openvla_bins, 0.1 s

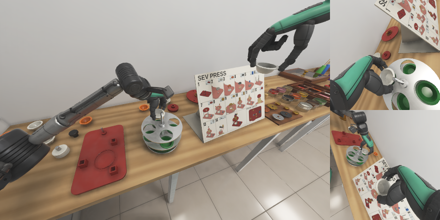R 302 -136 325, 0 77 64, -82 -37 44, 53, tips 15 12 124, 24 79 126, 6 80 125, -10 40 62, -22 40 56. L -30 10 475, 1 76 65, -43 59 -68, 54, tips 15 -13 125, 24 -82 126, 6 -81 126, -10 -41 62, -21 -39 56. Base. Head 0 32. Camera 438, 0 -77 -64

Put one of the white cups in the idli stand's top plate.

128 128 128 128 128 128 102 128 128 128 128 128 128 128 128 128 128 128 128 128 128 128 128 130 130 128 128 128 104 128 128 128 128 128 128 128 128 128 128 128 128 128 128 128 128 128 128 128 128
